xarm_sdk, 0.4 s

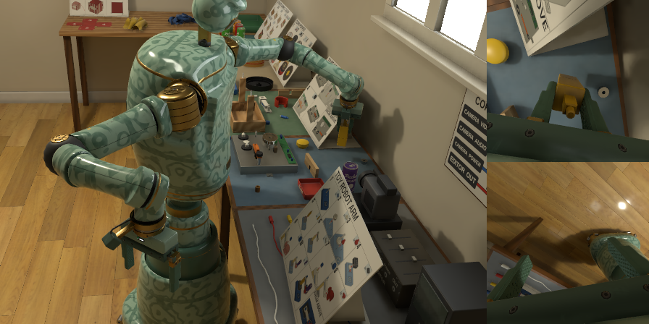R 127 -638 248, 1 1 -100, -94 35 0, 110. L 517 461 129, 2 22 -98, 99 -11 0, 33. Base. Camera 431 -1391 982, -14 86 -50, 98 20 6
right.set_servo_cartesian([126.8, -637.7, 248.1, -179.8, 0.4, -110.3])
right.set_gripper_position(850)
left.set_servo_cartesian([516.8, 460.5, 129.4, 179.9, -12.6, 83.8])
left.set_gripper_position(258)
base.move(0.0, 0.0, 0.0)

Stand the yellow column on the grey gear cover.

right.set_servo_cartesian([126.8, -637.6, 248.2, -179.8, 0.4, -110.3])
left.set_servo_cartesian([497.9, 453.6, 187.9, 180.7, -12.2, 45.2])
left.set_gripper_position(212)
